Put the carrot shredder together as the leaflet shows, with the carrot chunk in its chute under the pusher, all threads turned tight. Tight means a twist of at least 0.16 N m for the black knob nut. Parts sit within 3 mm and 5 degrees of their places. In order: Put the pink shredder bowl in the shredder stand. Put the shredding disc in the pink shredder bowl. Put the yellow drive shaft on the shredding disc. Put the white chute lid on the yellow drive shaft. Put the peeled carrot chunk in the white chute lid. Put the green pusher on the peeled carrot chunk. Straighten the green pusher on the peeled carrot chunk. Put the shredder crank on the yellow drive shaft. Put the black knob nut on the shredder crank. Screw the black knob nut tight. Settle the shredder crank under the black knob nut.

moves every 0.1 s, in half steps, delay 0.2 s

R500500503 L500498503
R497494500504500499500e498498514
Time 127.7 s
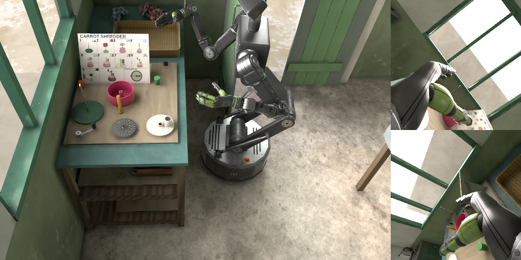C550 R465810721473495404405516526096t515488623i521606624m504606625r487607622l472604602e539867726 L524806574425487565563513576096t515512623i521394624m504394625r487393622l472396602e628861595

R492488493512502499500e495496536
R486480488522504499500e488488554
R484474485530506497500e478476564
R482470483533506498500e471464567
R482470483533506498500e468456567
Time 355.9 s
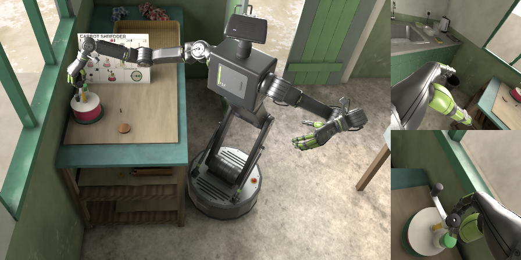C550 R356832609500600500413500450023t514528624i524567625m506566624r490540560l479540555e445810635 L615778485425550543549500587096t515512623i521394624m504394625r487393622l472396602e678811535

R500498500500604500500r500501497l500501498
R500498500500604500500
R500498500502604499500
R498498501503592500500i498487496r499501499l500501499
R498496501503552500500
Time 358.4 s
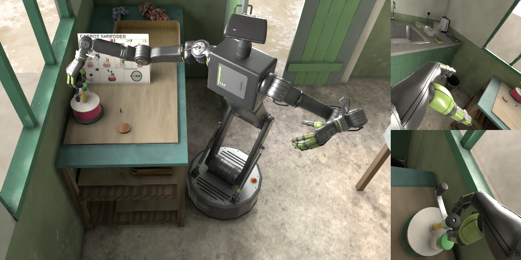C550 R356833609501600501440501420040t515519624i524574625m506574625r490540566l478539560e440797630 L615778485425550543549500587096t515512623i521394624m504394625r487393622l472396602e678811535

hold
hold
hold
Rt500509500i500491500m500490500
R501498502498502501500t500511500i500489500m500488500
R501498502498504501500t500503500i499499500m500498499l501500499
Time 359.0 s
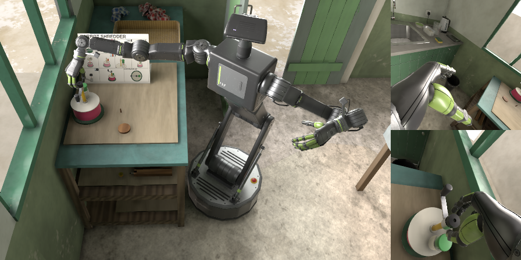C550 R356832609501600501447501415039t515520624i524573625m506574625r490540566l478539560e439791628 L615778485425550543549500587096t515512623i521394624m504394625r487393622l472396602e678811535

R501498502500506500500t501512497i499496499m500496498r500500498l501500498
R501498502500514500500t502523493i498490497m499491496r500500497l501500497
R500498500500526500500t503527490i498486496m499487495r500500497
R500498500500546500500r500500497l501500497
R502498499500564500500t503527490i498485495m500488495r500500497
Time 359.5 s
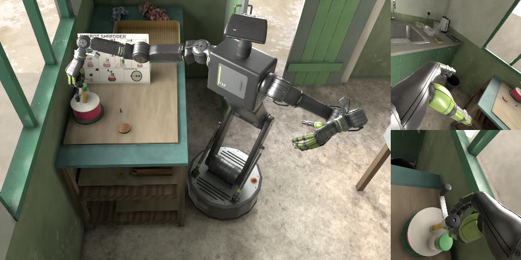C550 R356832609500600500440500420024t515528624i524567625m506566625r490540564l479539557e441799631 L615778485425550543549500587096t515512623i521394624m504394625r487393622l472396602e678811535

R502498499500576500500r500500497l500500498
R502498499500588500500r500500497l500500498e515548504
R502498499500598500500l500500498
R500498500500602500500r500501498l500501498
R500498500500602500500
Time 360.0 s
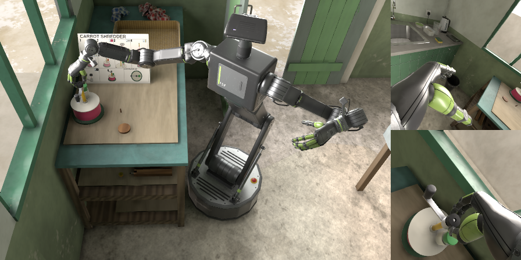C550 R356832609500600500403500475023t514528624i524567625m506566624r491540559l479539554e446814635 L615778485425550543549500587096t515512623i521394624m504394625r487393622l472396602e678811534

R500498500500604500500
R500498500500592500500t505527490r499501499l500501499
R500496503502552499500
R501496504502518499500
Rt510527490i497487496m499487495r500501499l500501499
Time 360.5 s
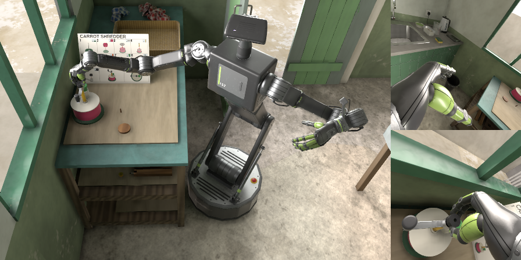C550 R357832608500600500418500558023t510529623i525566625m506567625r490541557l479541552e443811621 L615778485425550543549499587096t515512623i521394624m504394625r487393622l472396602e678811534

hold
R501498504t507518495i498491498m500491497
R500498503t501504499i500498499m500498499l500499500
R498498501t499499500i500501500m500502500r500499501l500499501
Rt500497500i500504500m500504500
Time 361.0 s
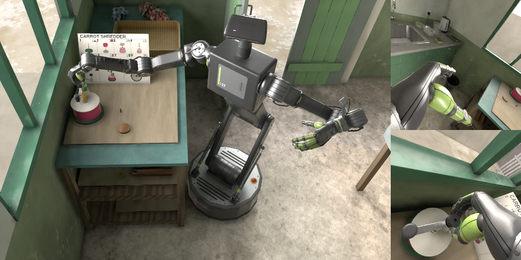C550 R357832608500600501420500560023t510528624i525566625m506566625r490542556l478542551e443811620 L615778485425550543549500587096t515512623i521394624m504394625r487393622l472396602e678811534

Rt501493500i500507500m500507500r500499501l501500501
Rt504493500i499508500r500499504l500500503
Rt504495500i499504500l500499503
Rt503499501i499501501m500501501
Rt502500501r500501504l501498503
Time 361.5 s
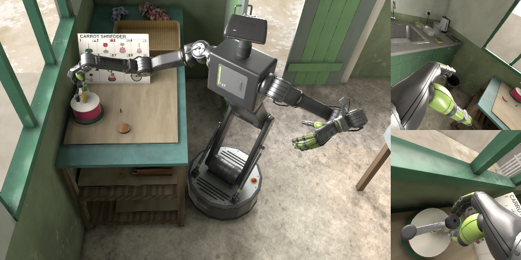C550 R356832609500600501420500560039t512519624i524574625m506574625r490540559l478541554e443810620 L615778485425550543549500587096t515512623i521394624m504394625r487393622l472396602e678811534

Rt501501500l501499503
Rr500501503l501499503
Rr500500502
Rt501500500l500500502
R501498502500498500500r500499501
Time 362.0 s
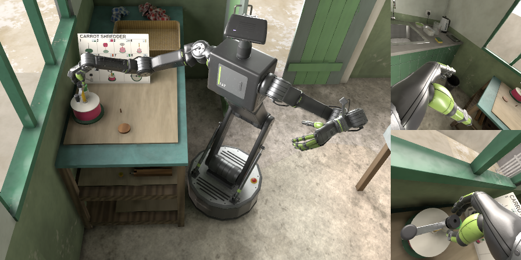C550 R356832609500600501420500560039t514520624i524574626m506574625r490541565l479538558e443810620 L615778485425550543549500587096t515512623i521394624m504394625r487393622l472396602e678811534

R501498502500496500500r500499501
R501498502500486500500
R500498500500472500500
R500498503500448500500
R501498502500422500500
R502498503500408500500
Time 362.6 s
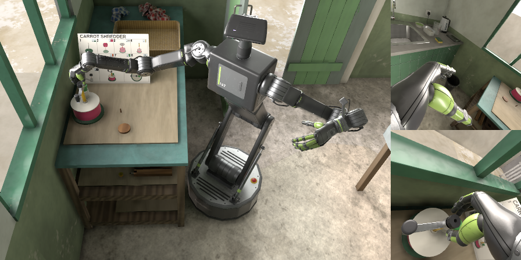C550 R356832608501600501411500546039t515520624i524574626m506574625r490540566l478539560e444813625 L615778485425550543549500587096t515512623i521394624m504394625r487393622l472396602e678811534

R502496503498404501500
R501496502498434501500
R498496501498472501500
R499498498
hold
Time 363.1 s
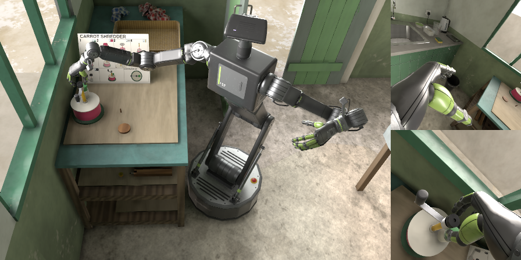C550 R356832609500600501402500478039t515520624i524574626m506574625r490540566l478539560e446813635 L615778486425550543549500587096t515512623i521394624m504394625r487393622l472396602e678811534

R502498499500500500500
hold
Rt500508500i500491500m500491500
Rt500504499i500497499m500497499
Rt499500500i500497499m500498499
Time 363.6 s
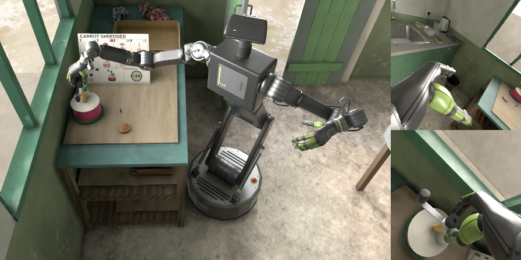C550 R356832609500600501403500477035t515521624i524571626m506572626r490540566l478539560e446813635 L615778485425550543549500587096t515512623i521394624m504394625r487393622l472396602e678811534

R501500502500502500500t500498500i500495500m500495500
Rt500498501i500496501m500496501
R500498500500504500500i500499500m500496500
R500498500500506500500t501508499i499496499m500497499r500500499l500501499
R503498500500508500500t502520495i498491497m500492496r500500497l501501498
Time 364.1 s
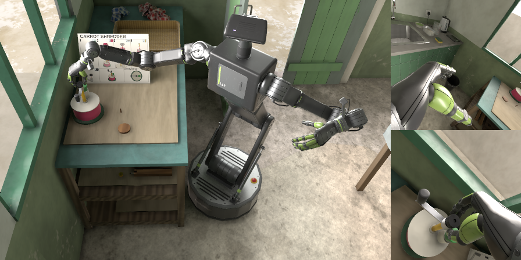C550 R356832609500600501402500479030t515521625i524566626m506566626r490540566l478539560e446813635 L615778485425550543549500587096t515512623i521394624m504394625r487393622l472396602e678811534

R503498500500510500500t503529490i498486495m499487494l501500497
R503498500500514500500t503528490i498485495m499487494r500500497l501500497
R500496500500518500500t503529490i498484495m499485494r500500497
R500496500500522500500t503528490r500500497l500500498
R501498502500522500500r500500497l500500498
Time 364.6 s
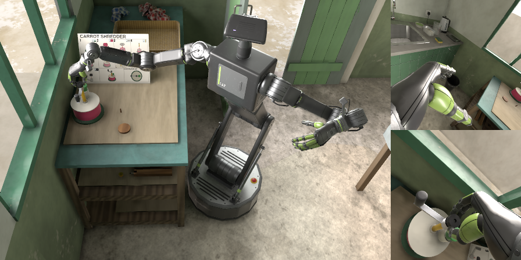C550 R356832609500600501400500490023t514526624i524564625m506564624r490540562l479539556e446814634 L615778485425550543549500587096t515512623i521394624m504394625r487393622l472396602e678811534

R501498502500520500500t505528490m500487495r500500497l500501498
R501496502500522500500t507527491i497486495r500501497l500501498
R501496502500522500500t508525492i497487496m500487495l500501498
R501498502500522500500t509524493i497488496m500488495l500501498
R501498502500522500500t509523493r499501499
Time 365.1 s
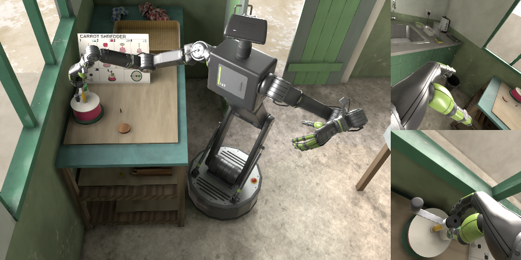C550 R356832608500600501401500510023t511526624i524563625m506565625r491541558l479540553e445814631 L615778485425550543549500587096t515512623i521394624m504394625r487393622l472396602e678811534

R501498502500520500500t510521494i498489497m499489496l500501499
R501498502500514500500i498490497m499489496r500501499
R502498503500510500500t511520494r500501499
R502498503500508500500m500490496r500502499
R501498502500498500500t511519495
